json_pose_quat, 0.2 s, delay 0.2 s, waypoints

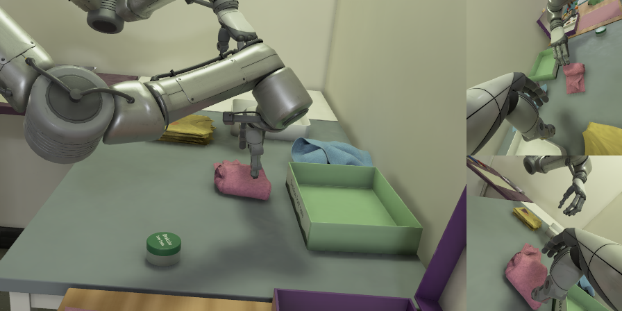R 646 -27 84, -1 28 -96, -8 96 28, 74, tips 11 6 134, 25 96 135, 7 96 135, -11 97 131. L 618 266 192, 0 0 -100, -62 79 0, 48, tips 13 -18 134, 25 -82 136, 7 -83 135, -11 -83 131. Base. Camera 534 -1009 467, 8 93 -36, 100 -5 8
{"right": {"position": [0.646, -0.027, 0.084], "rotation": [0.001, 0.039, -0.989, -0.142], "gripper": 0.074, "thumb": [0.011, 0.006, 0.134], "index": [0.025, 0.096, 0.135], "middle": [0.007, 0.096, 0.135], "ring": [-0.011, 0.097, 0.131]}, "left": {"position": [0.618, 0.266, 0.192], "rotation": [0.000, 0.326, -0.945, 0.001], "gripper": 0.048, "thumb": [0.013, -0.018, 0.134], "index": [0.025, -0.082, 0.136], "middle": [0.007, -0.083, 0.135], "ring": [-0.011, -0.083, 0.131]}, "base": [0.000, 0.000, 0.000]}

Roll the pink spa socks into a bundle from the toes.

{"right": {"position": [0.648, -0.035, 0.082], "rotation": [0.004, 0.029, -0.981, -0.190], "gripper": 0.075, "thumb": [0.012, 0.005, 0.133], "index": [0.025, 0.097, 0.135]}, "left": {"rotation": [0.001, 0.328, -0.945, 0.001], "thumb": [0.013, -0.019, 0.134], "index": [0.025, -0.083, 0.136]}, "base": [0.001, 0.001, 0.001]}
